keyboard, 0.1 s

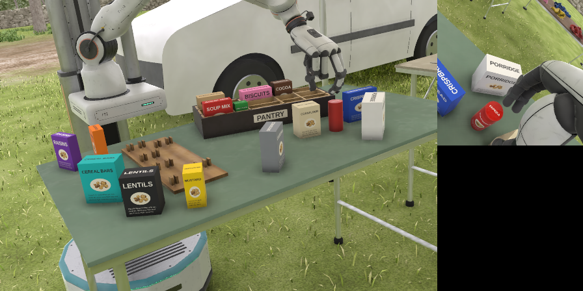R 288 347 1371, -2 100 0, 64 1 -77, 59, tips 21 26 177, 33 107 178, 9 106 178, -14 58 94, -30 56 84. Base. Camera 491, -4 34 94, 99 12 0

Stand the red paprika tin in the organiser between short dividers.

> d8 s3 q1
